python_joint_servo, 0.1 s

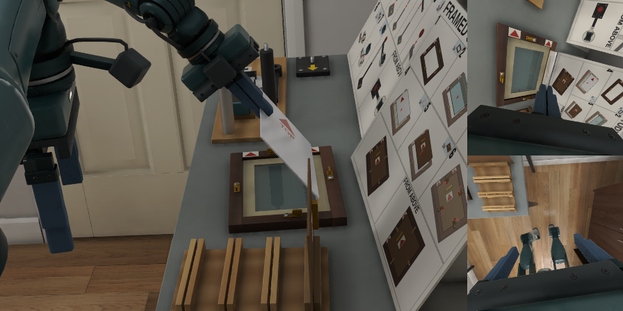R joints 97 35 -81 123 -78 98 -91, 339 -95 1054, 0 0 -100, 0 -100 0, 110. L joints 92 61 -107 99 -115 45 134, 576 311 935, 58 -9 -81, 81 -9 59, 1. Torso joints 408. Base. Camera 461 -725 1415, 5 88 -47, 99 -11 -9
right.servo_j([1.686, 0.614, -1.412, 2.140, -1.368, 1.707, -1.594])
right.gripper.move(0.110)
left.servo_j([1.607, 1.073, -1.871, 1.735, -2.010, 0.782, 2.334])
left.gripper.move(0.001)
torso.move(0.408)
base.move(0.000, 0.000, 0.000)

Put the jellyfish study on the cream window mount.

left.servo_j([1.545, 1.086, -1.869, 1.735, -2.148, 0.695, 2.430])
left.gripper.move(0.000)
